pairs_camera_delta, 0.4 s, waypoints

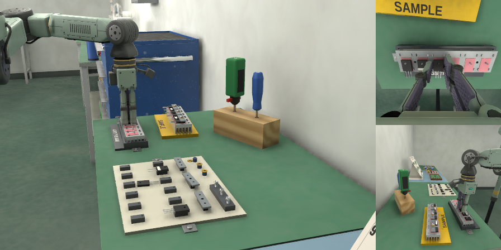R -178 -25 1130, 2 95 30, 25 29 -92, 25. Base. Camera 1130, -1 -95 -30

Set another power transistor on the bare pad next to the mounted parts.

position x=+12 y=-12 z=-44 grip=+3
